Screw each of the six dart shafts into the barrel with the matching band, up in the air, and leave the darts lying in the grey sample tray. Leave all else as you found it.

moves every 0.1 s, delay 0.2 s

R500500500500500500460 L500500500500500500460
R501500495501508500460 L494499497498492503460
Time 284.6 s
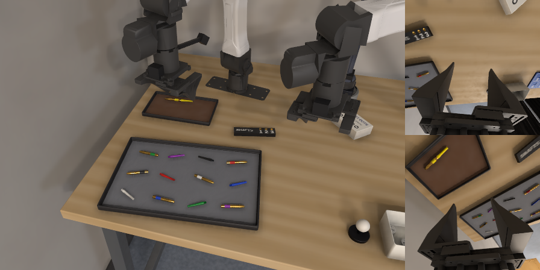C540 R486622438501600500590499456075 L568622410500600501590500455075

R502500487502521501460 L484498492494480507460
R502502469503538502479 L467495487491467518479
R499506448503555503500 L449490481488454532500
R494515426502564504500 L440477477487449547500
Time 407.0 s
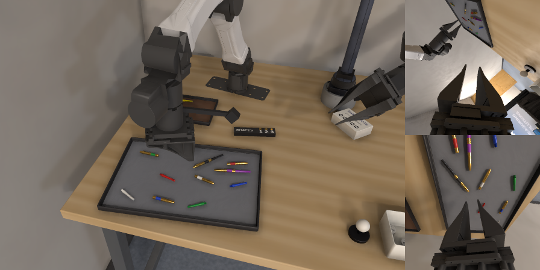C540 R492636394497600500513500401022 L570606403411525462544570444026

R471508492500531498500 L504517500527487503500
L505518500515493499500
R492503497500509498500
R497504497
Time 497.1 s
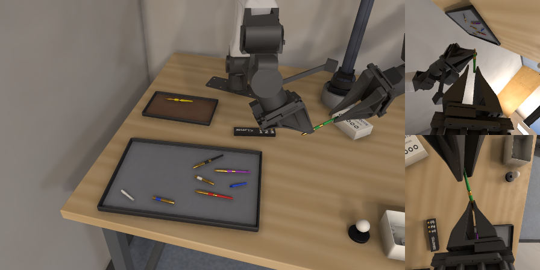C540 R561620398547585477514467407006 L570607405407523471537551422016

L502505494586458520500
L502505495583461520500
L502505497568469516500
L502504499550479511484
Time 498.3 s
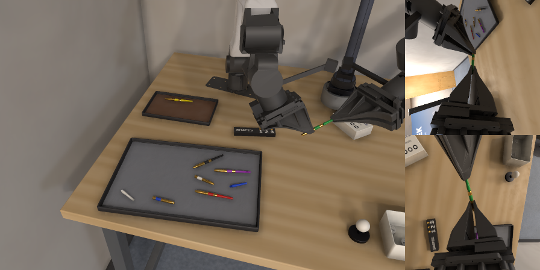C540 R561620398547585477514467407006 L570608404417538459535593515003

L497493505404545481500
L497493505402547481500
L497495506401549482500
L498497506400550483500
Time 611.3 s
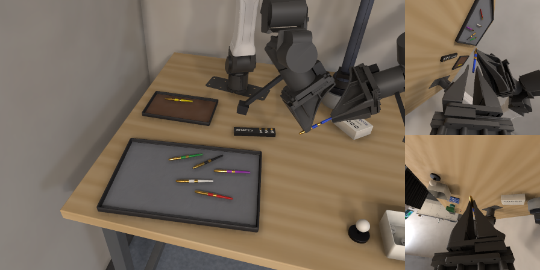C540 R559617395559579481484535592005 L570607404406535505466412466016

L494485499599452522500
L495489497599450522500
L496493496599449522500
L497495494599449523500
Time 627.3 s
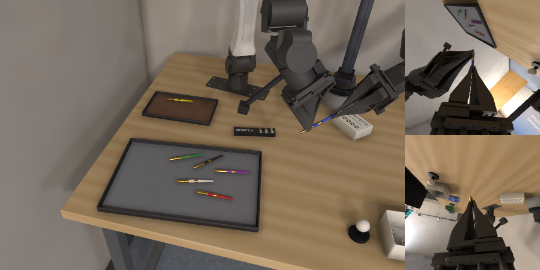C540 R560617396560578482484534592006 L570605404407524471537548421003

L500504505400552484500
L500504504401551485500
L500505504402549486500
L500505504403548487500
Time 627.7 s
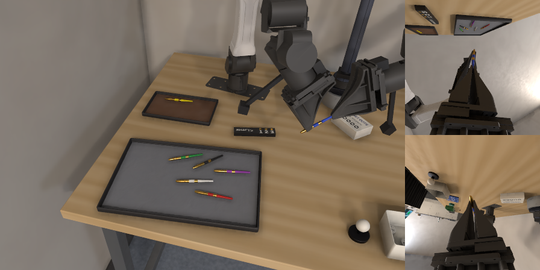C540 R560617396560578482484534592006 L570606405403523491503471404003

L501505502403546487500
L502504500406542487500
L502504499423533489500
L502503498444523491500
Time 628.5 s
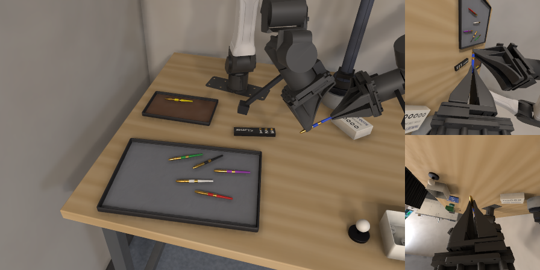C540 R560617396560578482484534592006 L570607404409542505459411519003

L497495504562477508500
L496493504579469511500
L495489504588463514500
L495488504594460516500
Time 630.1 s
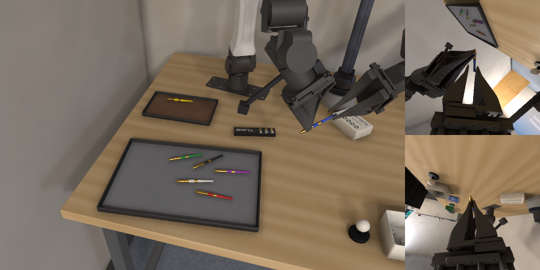C540 R560617396560578482483534592006 L569605404409525467541564435016

L502505495575465518500
L502504498555476512484
L501504499
L501503499517493503500
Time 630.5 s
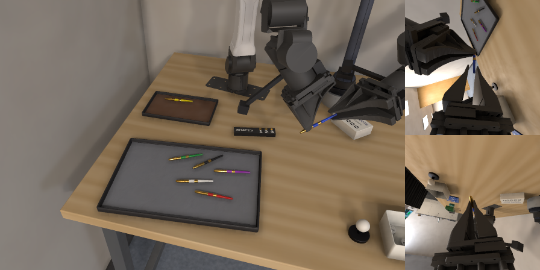C540 R560617396560578482483534592006 L569605404416537460536593510016

L499497498490503498500
L498494497463513493500
L497493499441524487500
L497493500424532483500
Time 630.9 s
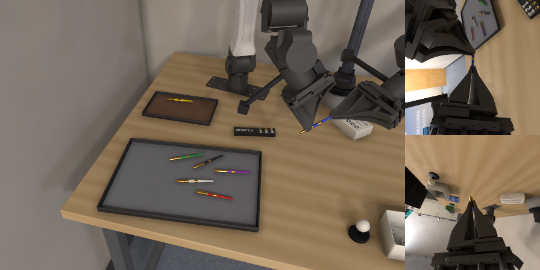C540 R560617396560578481484535592006 L570606404418542461528589537003

L497493501414538481500
L497493502408541480500
L498493502404544481500
R501496500 L498493502402546481500
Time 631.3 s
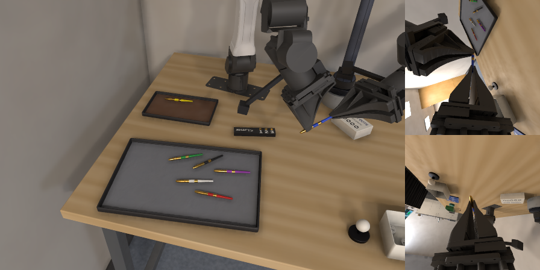C540 R560617396560578481484535592006 L570606404416535460539592499003

L498494502401548482500
L498495503400550483500
L499498504400551483500
L499502504400552483500
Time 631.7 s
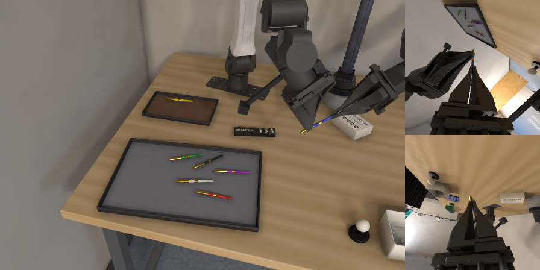C540 R560617396560578482483535592006 L570606404407524471538548421003

L500503504400552484500
L500504504401551485500
L500504504402550486500
L500505504402549487500
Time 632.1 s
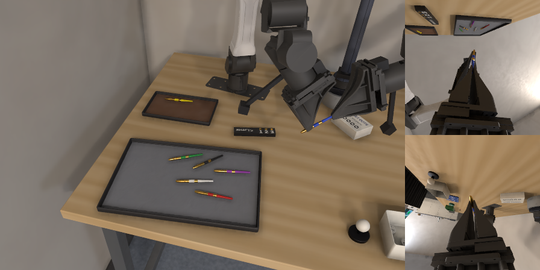C540 R560617396560578482483535592006 L570606404403522488508481402003

L501505503403546486500
L501505502406543486500
L501504500424534488500
L502504499444523491500
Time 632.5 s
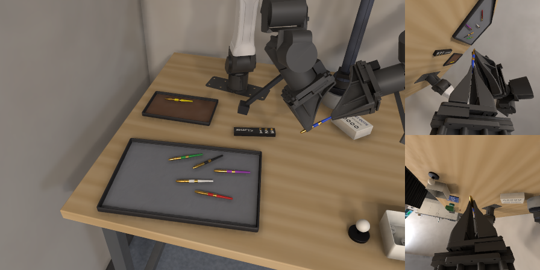C540 R560617396560578481483535592006 L570606404405532504469415458003

hold
L501503499
hold
hold
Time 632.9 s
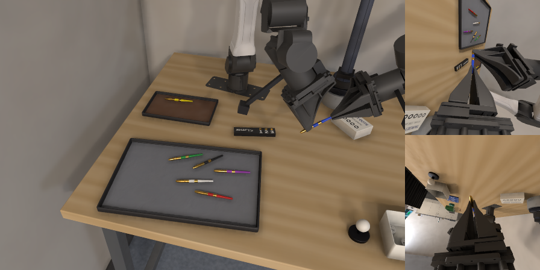C540 R560617396560578482483534592006 L570607404409542505459411519003

L499500502519494501513
L498497504542486506500
L497496504564476509500
L496493504580469512500
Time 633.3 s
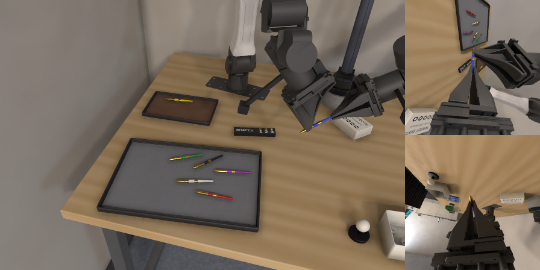C540 R560617396560578482483534592006 L570607403410543504459413528008

L495489504589463515500
L495489504594460516500
L496488504597458517500
L496488502598455518500
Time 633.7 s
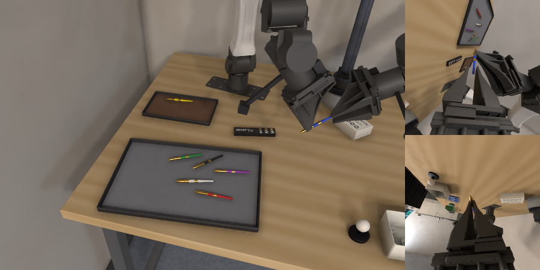C540 R560617396560578482483534592006 L570607404407536505464410475016

L496488500599454519500
L496488499600452521500
L497491497600450521500
L498495496599449521500
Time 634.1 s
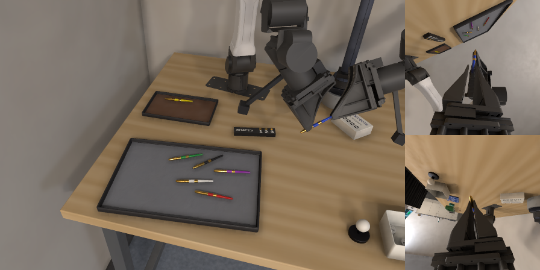C540 R560617396560578482483534592006 L570607404404526497487445418016

L498496494598448522500
L498497493597449523500
L499498492596450524500
L500501492596451524500
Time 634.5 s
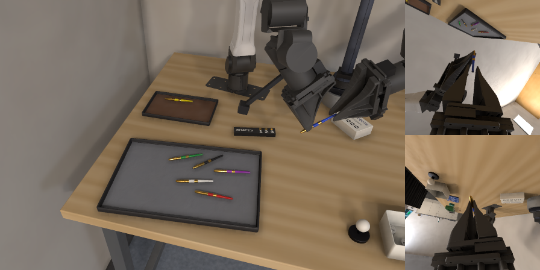C540 R560617396560578482483534592006 L570606405405523478526520406016

L501502492595452524500
L503503493592455523500
L503503495575465518500
L502503498555476513484
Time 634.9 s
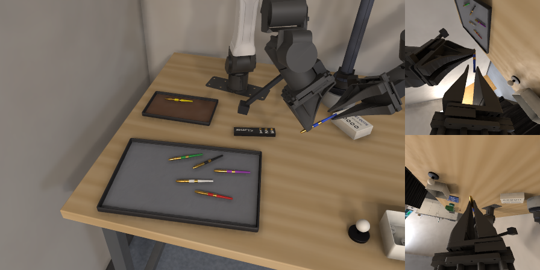C540 R560617396560578482483534592006 L569605404413530462543586471016

hold
L500499499517493505500
L499496499490503499500
L498493498464514493500
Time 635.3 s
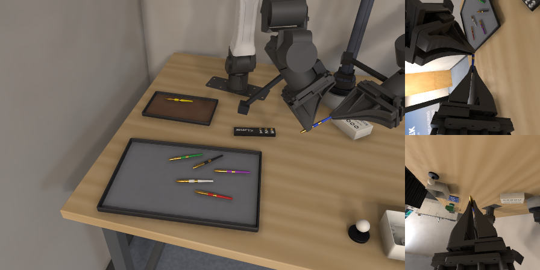C540 R560617396560578482483535592006 L570606403418541460530590532003

L497492500441524487500
L497492501425532483500
L497492502415538481500
L497492502408541480500
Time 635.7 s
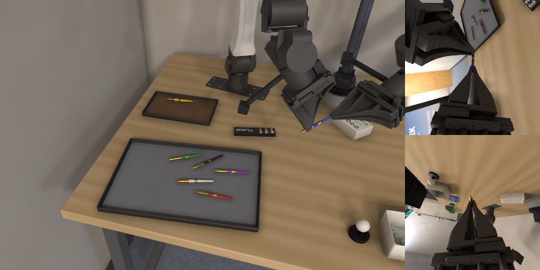C540 R560617396560578482483535592006 L570606403417539459533592522003

L498493502404544480500
L498494503402546481500
L498495503401548482500
L498496503400549482500
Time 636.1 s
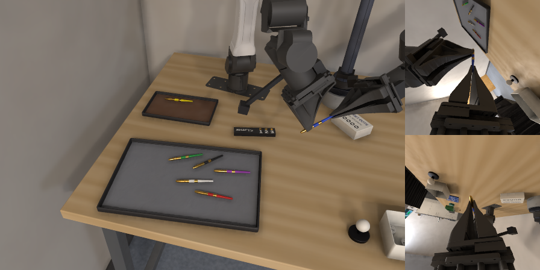C540 R560617396560578482483535592006 L570605404411528463544576452003

L499500504400551483500
L500504504400552483500
L500505504400551484500
L500506504401550485500
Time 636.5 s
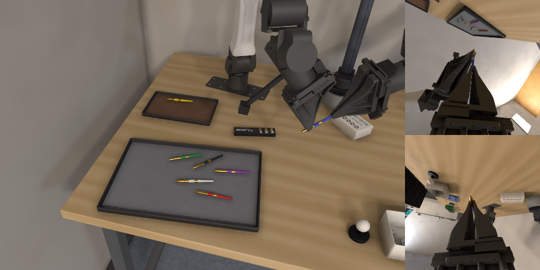C540 R560617396561578482483535592006 L570605404404521480523511403003

L500506504401549486500
L500506503402548486500
L501506501401545486500
L502506499405542486500
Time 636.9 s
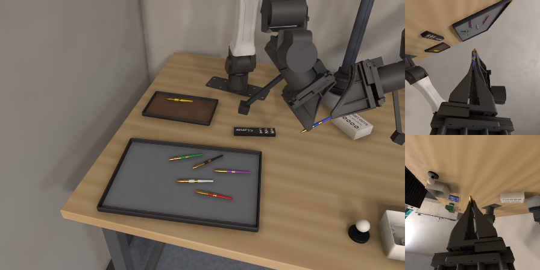C540 R560617396560578482483535592006 L570606405403526499484438423003

L502505497422532488500
L502504496443522491500
L502503497
hold
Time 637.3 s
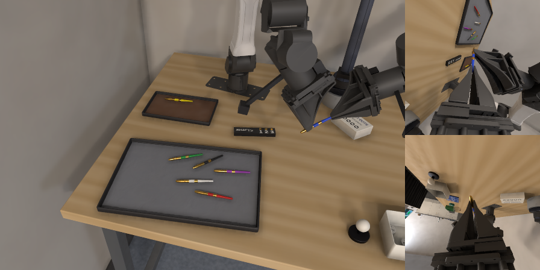C540 R560617396560578482483535592006 L570607404408538507461408496003

hold
L499499500516494501513
L498496502540485505500
L497495503563476509500
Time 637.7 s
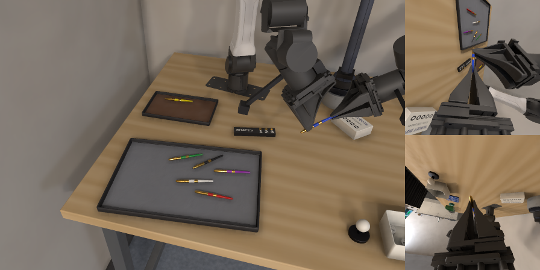C540 R560617396560578482483535592006 L570607404410543505459412525003

L496492503579468512500
L495489503588463515500
L495488503594460516500
L495488503597457517500
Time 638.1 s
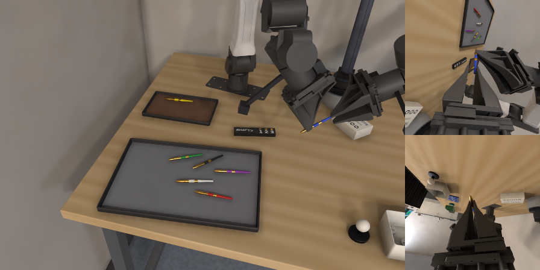C540 R560617396560578482483535592006 L570608404408540505460409494016

L496487502598455518500
L496487500599453520500
L496487499599451521500
L497490497599450522500
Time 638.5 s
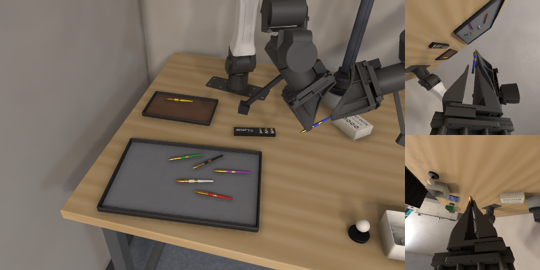C540 R560617396560578482483535592006 L570607404404528499482437424016

L498494496599448522500
L498496494598448523500
L498497493597449524500
L499499493597450525500
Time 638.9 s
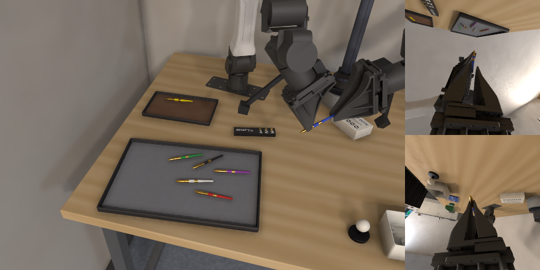C540 R560617396560578482483535592006 L570606405405523480522510403016

L500501493596451524500
L502503493596453524500
L503505493592456523500
L503505496575465518500
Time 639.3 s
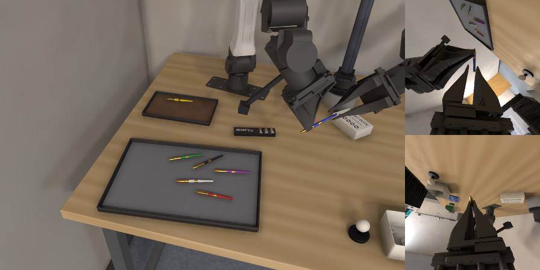C540 R560617396560578482483535592006 L569605404411527463543576452016

L502504499555476513484
hold
L501502499517493504500
L499497498490503498500
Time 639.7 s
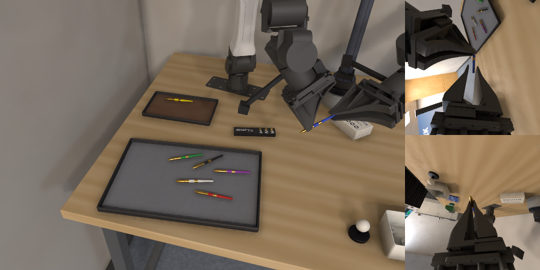C540 R560617396560578482483535592006 L569605404417539460532592524014

L498494498464514493500
L497493500441524487500
L497493502425532483500
L497493502414538481500
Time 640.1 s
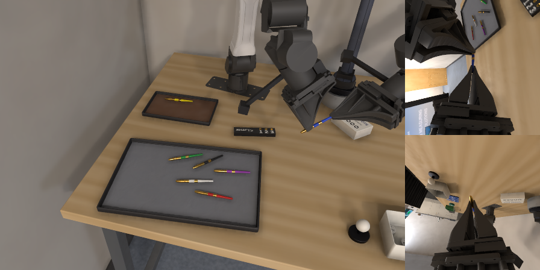C540 R560617396560578481483535592006 L570606403418541460529590533003

L498493502409541480500
L498493502405544480500
L498494503403546480500
L498495503401548481500
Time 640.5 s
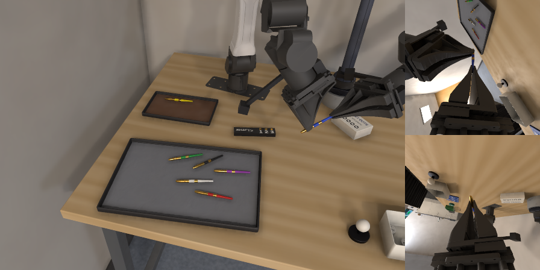C540 R560617396560578482483535592006 L570605404413531461543585470003

L499497504400549482500
L500500504400551482500
L501504504400552482500
L501506504400551483500
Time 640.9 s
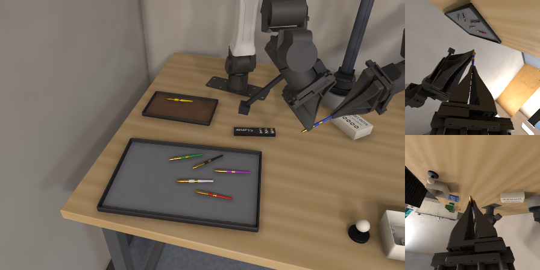C540 R560617396561577482483535592006 L570605404406522475531530410003

L501506504401550485500
L502507504402549486500
L502507503402547486500
L502507501402545486500
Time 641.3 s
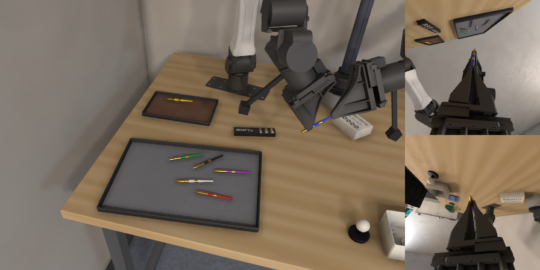C540 R560617396561577482483535592006 L570606405403524495493453412003

L503506499405542486500
L503505497422532488500
L503504496
L503504497464514493500
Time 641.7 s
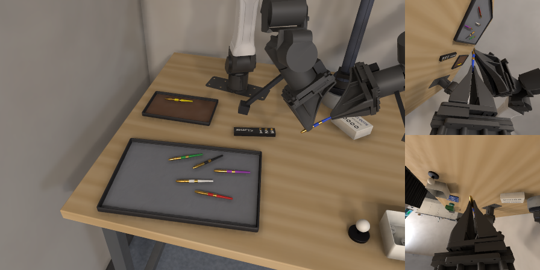C540 R560617396560578482483535592006 L570606404407535506464410477003

L503503497479507495500
hold
hold
L500500501518493501513
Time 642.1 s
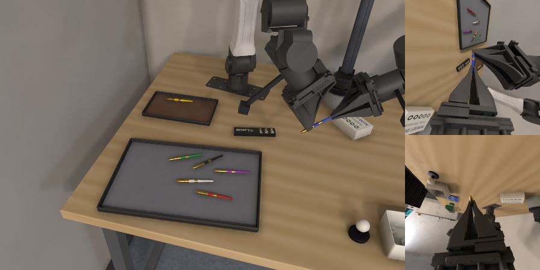C540 R560617396560578482483535592006 L570607404410543505459412524003

L498497503542485505500
L498496504564476508500
L497493504580468512500
L495490504589463514500
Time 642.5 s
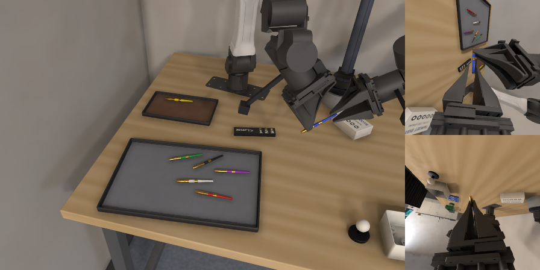C540 R560617396560578482483535592006 L570607404410544505458412522016

L495489503594460516500
L495488503596457517500
L495488502598455518500
L496488501599453519500
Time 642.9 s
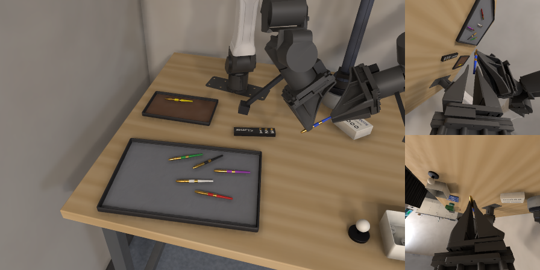C540 R560617396560578482483535592006 L570608404406534505468416456016

L496489499600451520500
L497493498600449520500
L498497497599448520500
L499498495598448522500
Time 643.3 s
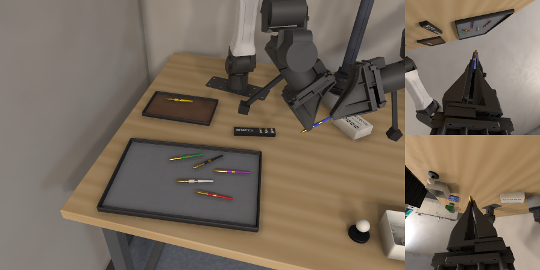C540 R560617396560578482483535592006 L570606405403524491502471404016

L499498494597448523500
L500500493596450524500
L501502492596451524500
L502504492595453524500
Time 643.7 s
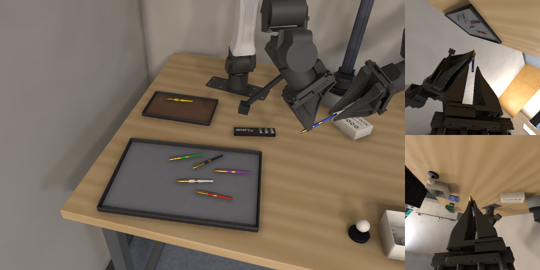C540 R560617396560578482483535592006 L570605405407524471537547420016

L503505493592456523500
L503505496575466518500
L502505499555476512484
hold
